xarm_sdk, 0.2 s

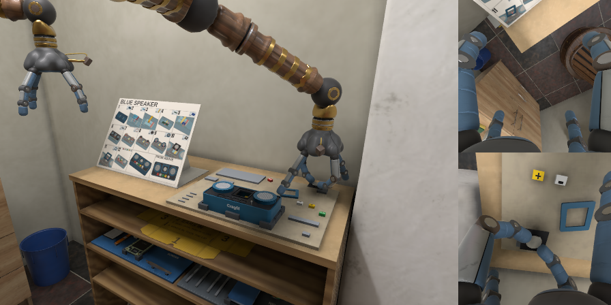R 748 -542 39, 1 0 -100, 73 69 1, 21, tips 0 -20 163, 134 0 168, -1 21 163, -128 0 171. L 609 297 262, 0 0 -100, 0 -100 0, 195, tips 0 110 179, 110 0 179, 0 -110 179, -110 0 179. Camera -52 -509 373, 91 29 -29, 30 -95 1
right.set_servo_cartesian([748.2, -541.6, 39.0, 179.7, 0.4, 133.3])
right.set_gripper_position(92)
right.move_thumb(0.0, -20.3, 163.0)
right.move_index(134.0, 0.1, 167.6)
right.move_middle(-0.8, 20.5, 162.8)
right.move_ring(-128.1, -0.1, 171.3)
left.set_servo_cartesian([609.1, 296.6, 261.9, -180.0, 0.1, 0.0])
left.set_gripper_position(850)
left.move_thumb(0.0, 109.8, 178.8)
left.move_index(109.9, 0.0, 178.8)
left.move_middle(0.0, -109.8, 178.8)
left.move_ring(-109.8, 0.0, 178.8)

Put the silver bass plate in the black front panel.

right.set_servo_cartesian([734.4, -518.6, 53.0, 179.9, 0.1, 133.3])
right.set_gripper_position(29)
right.move_thumb(0.0, -18.3, 161.8)
right.move_index(134.7, 0.1, 167.4)
right.move_middle(-0.9, 17.5, 160.8)
right.move_ring(-130.1, -0.1, 169.3)
left.set_servo_cartesian([609.7, 295.6, 261.7, -180.0, 0.2, 0.0])
